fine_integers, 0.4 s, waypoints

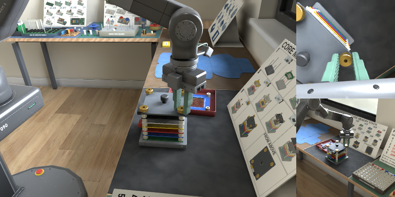R 713 46 881, 0 0 -100, 86 -51 0, 23. Base. Camera 789 -516 1241, -26 83 -50, 96 27 -4
71259,4597,88125,-27279,-15494,18,2327,0,0,0

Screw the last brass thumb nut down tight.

71261,4438,88239,-30775,-6108,15,1344,-106,-4,-2
